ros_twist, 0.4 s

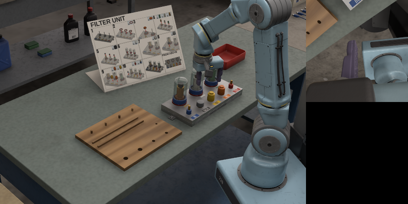R 178 -322 1046, 0 0 -100, -100 -9 0, 72. Base. Camera 802 1040 1918, -26 -80 -55, -96 29 4

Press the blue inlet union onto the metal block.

finished: true
